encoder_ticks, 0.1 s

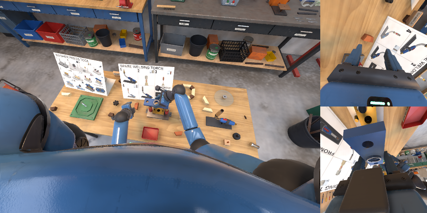R joints -25 12 89 32 -85 117, 471 98 183, 0 59 -80, -100 0 0, 56. L joints 11 -24 116 0 -52 -80, 422 280 137, 63 13 -77, 71 31 63, 65. Torso joints 838. Base. Camera 92 6 923, 43 7 -90, 17 -99 0
1761,2186,3066,2417,1083,3382,56,2171,1775,3364,2045,1459,1141,65,838,0,0,2048

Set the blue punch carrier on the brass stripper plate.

1757,2188,3065,2414,1083,3386,46,2181,1775,3362,2054,1460,1129,65,839,0,-13,2048
